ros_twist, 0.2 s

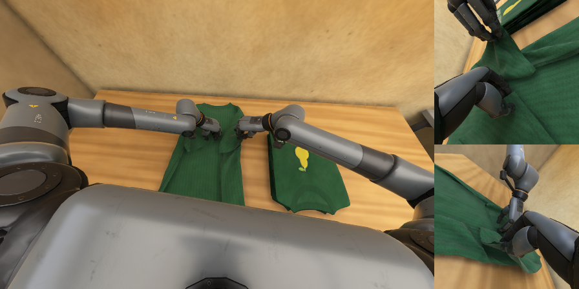R 451 -40 103, 3 17 -98, 22 96 18, 0, tips 15 39 124, 24 50 125, 6 50 125, -13 48 121. L 471 97 24, -4 10 -99, -41 91 11, 23, tips 17 -27 124, 25 -67 125, 6 -67 125, -15 -69 121. Base. Head 9 62. Camera 114 10 643, 46 7 -88, 16 -99 0

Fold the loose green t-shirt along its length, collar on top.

right_twist: {linear: {x: 0.000, y: 0.000, z: 0.000}, angular: {x: 0.00, y: 0.00, z: 0.00}}
right_gripper: {position: 0.000}
right_thumb: {thumb_x: 0.000, thumb_y: 0.000, thumb_z: 0.000}
right_index: {index_x: 0.000, index_y: 0.000, index_z: 0.000}
right_middle: {middle_x: 0.000, middle_y: 0.000, middle_z: 0.000}
right_ring: {ring_x: 0.000, ring_y: 0.000, ring_z: 0.000}
left_twist: {linear: {x: -0.006, y: 0.006, z: 0.000}, angular: {x: 0.00, y: 0.00, z: 0.00}}
left_gripper: {position: 0.013}
left_thumb: {thumb_x: 0.000, thumb_y: -0.021, thumb_z: 0.000}
left_index: {index_x: -0.002, index_y: 0.024, index_z: 0.000}
left_middle: {middle_x: 0.000, middle_y: 0.022, middle_z: 0.000}
left_ring: {ring_x: 0.001, ring_y: 0.015, ring_z: 0.000}
cmd_vel: {linear: {x: 0.000, y: 0.000}, angular: {z: 0.00}}
head: {pan: 0.00, tilt: 0.00}
